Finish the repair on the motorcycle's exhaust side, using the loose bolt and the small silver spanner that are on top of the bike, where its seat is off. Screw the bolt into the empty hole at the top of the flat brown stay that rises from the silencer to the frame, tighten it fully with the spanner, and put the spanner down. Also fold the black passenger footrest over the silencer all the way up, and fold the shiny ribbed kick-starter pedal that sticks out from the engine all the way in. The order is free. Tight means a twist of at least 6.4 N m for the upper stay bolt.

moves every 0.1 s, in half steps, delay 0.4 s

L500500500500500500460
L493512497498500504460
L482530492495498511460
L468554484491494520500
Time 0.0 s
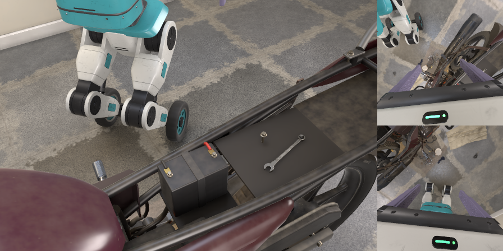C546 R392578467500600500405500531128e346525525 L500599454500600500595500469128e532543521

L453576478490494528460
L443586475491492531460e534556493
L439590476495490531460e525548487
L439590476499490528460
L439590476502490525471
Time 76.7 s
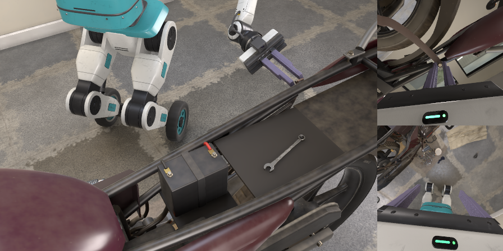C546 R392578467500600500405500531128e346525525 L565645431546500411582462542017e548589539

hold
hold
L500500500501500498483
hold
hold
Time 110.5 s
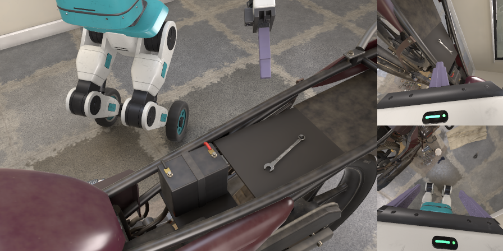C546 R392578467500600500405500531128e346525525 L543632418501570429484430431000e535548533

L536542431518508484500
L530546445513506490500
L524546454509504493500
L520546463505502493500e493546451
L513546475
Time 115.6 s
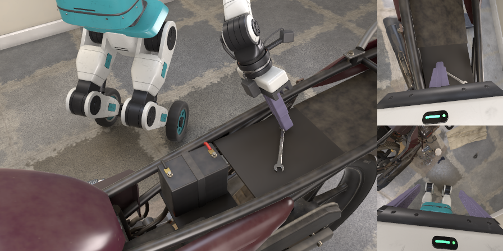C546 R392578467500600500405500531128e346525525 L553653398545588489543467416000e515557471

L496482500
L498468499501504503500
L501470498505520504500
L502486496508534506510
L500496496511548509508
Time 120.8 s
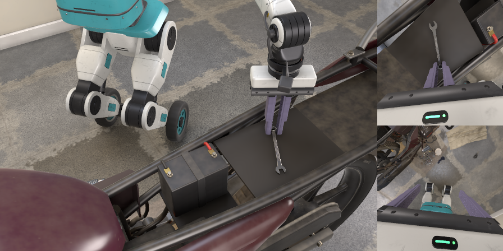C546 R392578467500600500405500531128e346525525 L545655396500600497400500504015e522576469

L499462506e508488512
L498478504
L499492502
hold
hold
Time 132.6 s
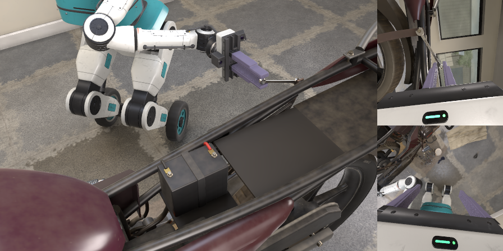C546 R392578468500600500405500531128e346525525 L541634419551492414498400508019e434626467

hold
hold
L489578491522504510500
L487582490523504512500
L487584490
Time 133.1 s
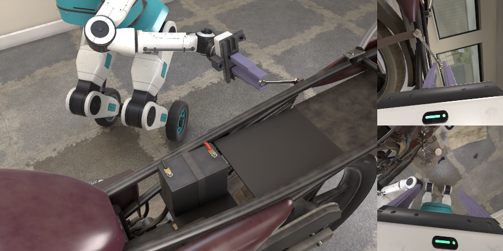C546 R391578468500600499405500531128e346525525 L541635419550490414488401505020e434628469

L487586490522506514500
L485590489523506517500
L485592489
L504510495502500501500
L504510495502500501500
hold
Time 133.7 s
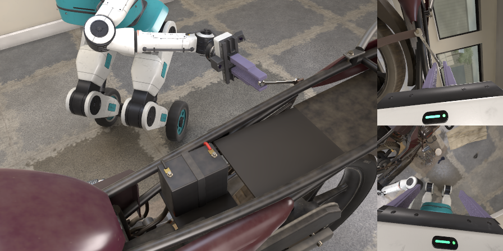C546 R391578468500600499405501531128e346525525 L540636419550490414489401506020e434628469

L502514494
hold
hold
L501520494507500499500
L498528495512500497500
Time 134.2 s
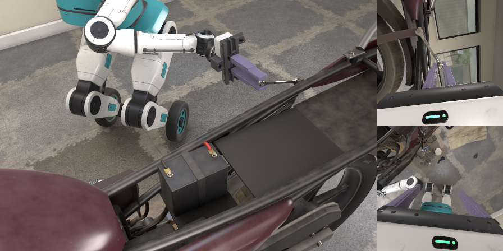C546 R392578468500600500405500531128e346525525 L540636418550489414492401508019e433628469

L495538496517502496500e498504504
L493548495519502495500e498506506
L491556496520502498500e498506506
L489564495524504500500e497502503
L489568495e497500501
L489568495522504505500
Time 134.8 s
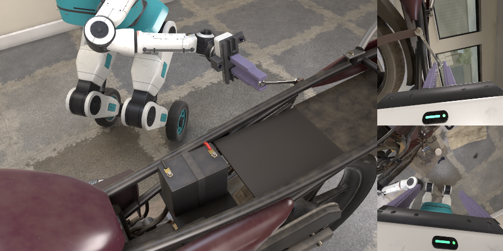C546 R392578468500600500405500531128e346525525 L540636418550490414490401506019e433628469

hold
hold
L489558495516504518500
L491548496510504526500
L491538496507504529500
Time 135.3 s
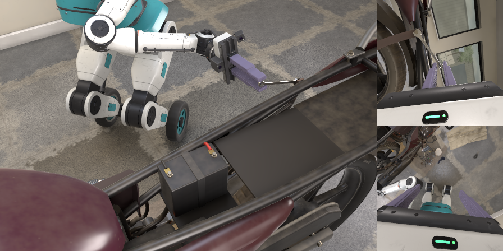C546 R391578468500600500405500531128e346525525 L540636418550490414486401504020e434627468

L494530498504504530500
L496520498501504529500
L498512499499504528500
L502504501497504527500
L506496502494502528500e513470480
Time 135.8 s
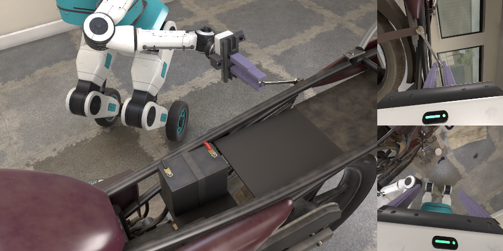C546 R392578468500600500405500531128e346525525 L540636418550493414498400507017e434624466

L507486503491500526500
L508482506490500524500
L507488503493500517500
hold
hold
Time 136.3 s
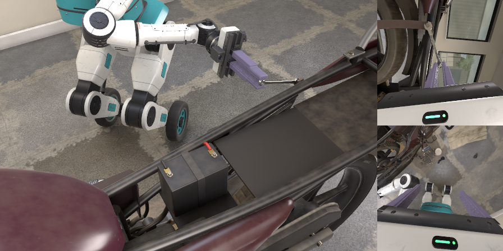C546 R392578467500600500405500531128e346525525 L540635418548500412522403512015e436618462

hold
L487492501
L473484501500500500500
L463482515507506494500e474488510
L462490527517510486500e481506514
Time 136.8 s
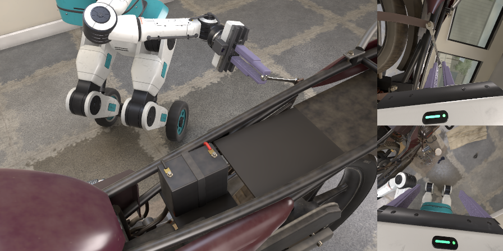C546 R392578467500600500405500531128e346525525 L541632419548501412533407517015e438614460

L469496517528518475500e498526510
L478500499535522469500e514532504
L489504495532518472500
L493502497524514480500e512546512
L497500497521512483500e514596539
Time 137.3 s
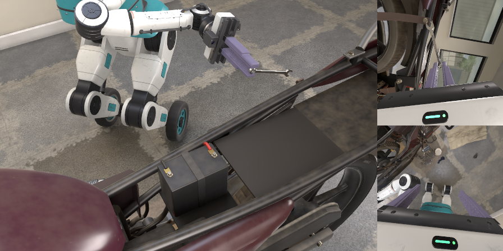C546 R392578467500600500405500531128e346525525 L534629422546505411529405510015e432612462

L497500497518510484500e527640573
L494502498518510484500e550654596
L491502496519512482500e582646607
L489502495519514480500e605618604
L489504495521516481500e615584587
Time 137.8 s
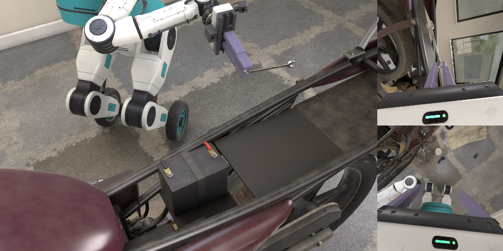C546 R392578467500600500405500531128e346525525 L531629422533522408504403478015e436626467

L489504495525518478500e625554565
L489504495534522471500e643532547
L491504496541526465500e657506529
L493506495546530465500e668478520
L498508490546534465500e669454517
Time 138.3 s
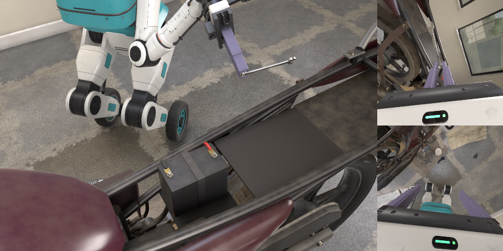C546 R392578467500600500405500531128e346525525 L529630421528536411484410459015e458660492

L502510486545536467500e662432513
L505512483545538472500e647414507
L511512479546542474500e630396502
L518514473544544478500e613384501
L523518466542546483500e584386488
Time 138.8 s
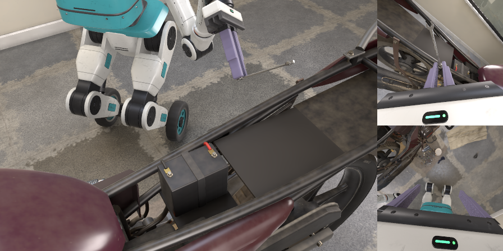C546 R392578467500600500405500531128e346525525 L527632419521562424446443438015e501659501

L526518465540546489500
L526516465534542493500
L526514465530538496500
L522512468525534498500
L520508474520528500500
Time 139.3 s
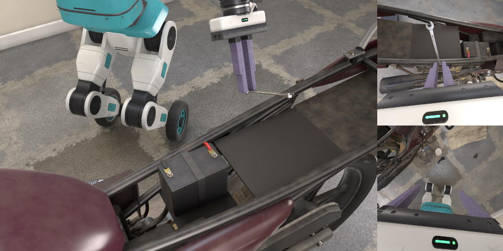C546 R392578467500600500405500531128e346525525 L531637412512587451414484451015e534631500

L519506476515524500500
L521506476513522499500
L516508479516520498500
L519512476519524497500
L523518471523530497500
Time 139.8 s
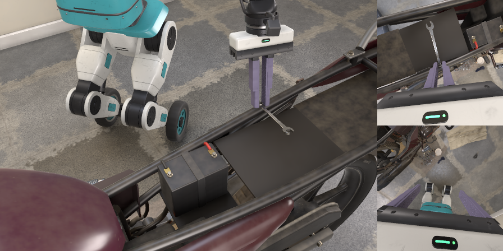C546 R392578467500600500405500531128e346525525 L538642405504597475403498477015e539608491

L518532473519524495500
L509546480511514496500
L506546487503508497500
L501534492501502498514
L500518496
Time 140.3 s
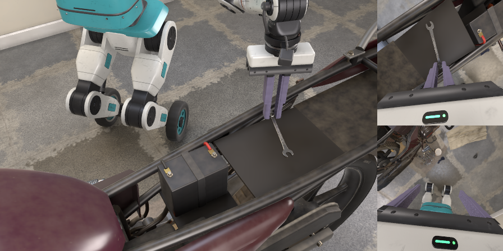C546 R392578467500600500405500531128e346525525 L544646399500600494400500500015e528605474

L501506498498500499500
hold
hold
hold
L498484499
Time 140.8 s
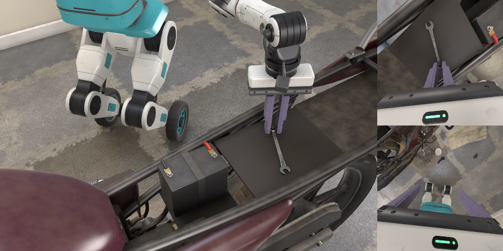C546 R392578467500600500405500531128e346525525 L545655397502600498400502504018e522604468

L497466501
L494444508
L490430518500500500524
L484428532
L478438541500500500532e536484533
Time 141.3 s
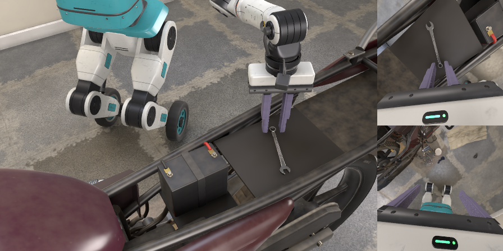C546 R392578467500600500405500531128e346525525 L545652397502600497400502504029e523604469

L480454537e536478533
L484470528e527476527
L491486516
hold
L500500500501500503500
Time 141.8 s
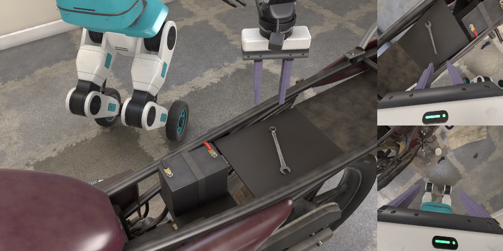C546 R392578467500600500405500531128e346525525 L541635404503600496400503504054e528600473

hold
hold
hold
hold
hold
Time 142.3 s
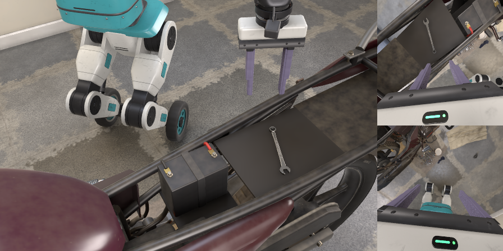C546 R392578467500600500405500531128e346525525 L539632407502600497400502504061e532597477

hold
hold
hold
hold
hold
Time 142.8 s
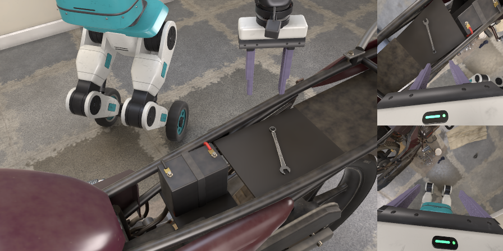C546 R392578467500600500405500531128e346525525 L539632407502600497400502504061e531597476

hold
hold
hold
hold
hold
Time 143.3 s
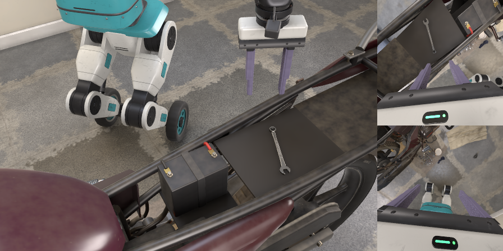C546 R392578467500600500405500531128e346525525 L539632407502600497400502504061e531597476

done
